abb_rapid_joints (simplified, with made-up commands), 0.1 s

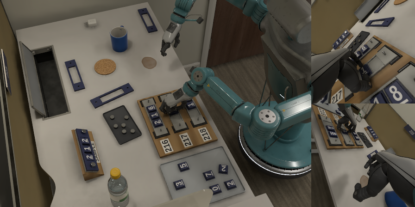R joints 125 67 -88 113 88 -65 19, 597 -260 92, 0 0 -100, 87 50 0, 35, tips 15 12 111, 15 82 112, 6 44 74. L joints 113 13 -87 85 54 -81 73, 683 9 22, 0 0 -100, -100 1 0, 15, tips 17 -26 107, 17 -67 108, 6 -45 63. Torso joints 54. Base. Camera 1051 833 1228, -21 -58 -79, -94 33 0
T_ROB_R: MoveAbsJ [125.4,66.7,-87.9,113.1,87.6,-64.5,18.8], v10, fine, tool0;
T_ROB_R: g_MoveTo 35.5;
T_ROB_R: Set_thumb [15.2,12.1,111.4];
T_ROB_R: Set_index [15.4,81.6,112.3];
T_ROB_R: Set_middle [6.3,43.7,74.0];
T_ROB_L: MoveAbsJ [113.2,12.9,-86.7,84.7,53.8,-81.3,73.1], v10, fine, tool0;
T_ROB_L: g_MoveTo 15.0;
T_ROB_L: Set_thumb [17.3,-25.9,106.6];
T_ROB_L: Set_index [17.3,-67.2,107.9];
T_ROB_L: Set_middle [6.5,-44.6,63.0];
Set_torso [53.5];
Set_base [0.0,0.0,0.0];

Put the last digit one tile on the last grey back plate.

T_ROB_R: Set_thumb [15.0,12.4,111.7];
T_ROB_R: Set_index [15.4,81.8,112.7];
T_ROB_R: Set_middle [6.3,43.7,74.1];
T_ROB_L: MoveAbsJ [113.3,12.9,-86.7,84.8,53.9,-81.4,73.1], v10, fine, tool0;
T_ROB_L: g_MoveTo 18.6;
T_ROB_L: Set_thumb [17.3,-22.9,106.6];
T_ROB_L: Set_index [17.2,-70.2,107.9];
T_ROB_L: Set_middle [6.5,-44.1,63.6];
